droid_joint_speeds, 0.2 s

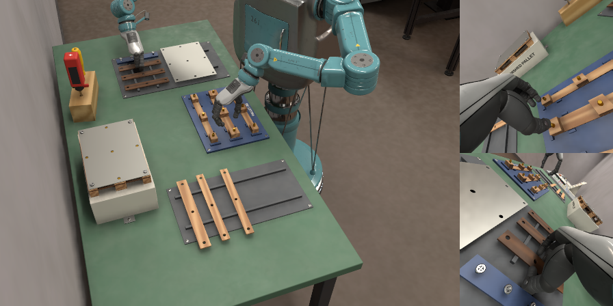R joints 83 77 -96 99 116 -46 -59, 443 -350 5, 0 0 -100, 44 90 0, 17, tips 17 24 107, 17 69 108, 6 44 74. L joints 90 51 -91 125 47 -70 67, 480 157 79, 0 0 -100, -97 24 0, 39, tips 16 -20 124, 21 -73 125, 4 -74 125. Torso joints 291. Base. Camera 1260 934 1016, -51 -50 -70, -70 71 0

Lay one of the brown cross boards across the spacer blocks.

[0.00, 0.00, 0.00, 0.00, 0.00, 0.00, 0.00, 0.87, -0.001, 0.006, 0.000, 0.006, -0.015, 0.000, 0.000, 0.000, 0.000, 0.08, 0.33, 0.09, 0.02, 0.24, 0.13, -0.32, 0.59, 0.000, 0.000, 0.000, 0.000, 0.000, 0.000, 0.000, 0.000, 0.000, 0.000, 0.000, 0.000, 0.00]
